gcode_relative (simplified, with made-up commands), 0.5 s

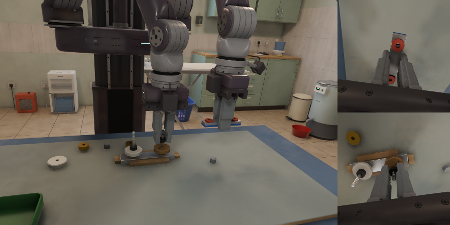R 472 57 68, -1 -1 -100, 0 100 -1, 16. L 487 198 102, 0 0 -100, 100 1 0, 19. Base. Camera 952 -72 308, -90 26 -34, 26 96 6

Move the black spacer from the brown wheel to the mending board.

T1 G91 G1 X0.3 Y0.7 Z30.6 A0.0 B0.0 C0.0 S0.0
T2 G91 G1 X0.0 Y0.0 Z0.0 A0.0 B0.0 C0.0 S0.0
